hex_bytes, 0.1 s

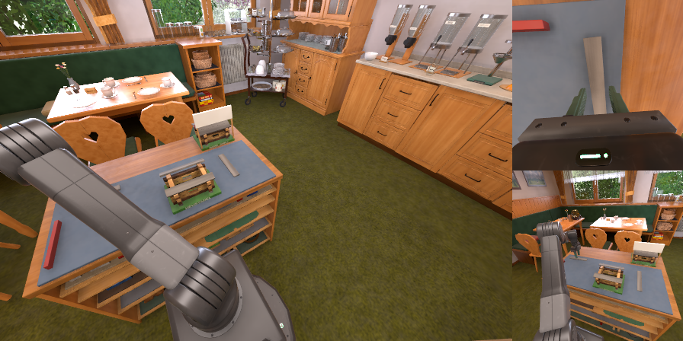R -702 587 482, 0 100 0, -55 0 83, 42. Base. Camera 1402, 0 70 72, 100 0 0

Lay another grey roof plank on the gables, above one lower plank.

7FD8008648008008009EE800800800
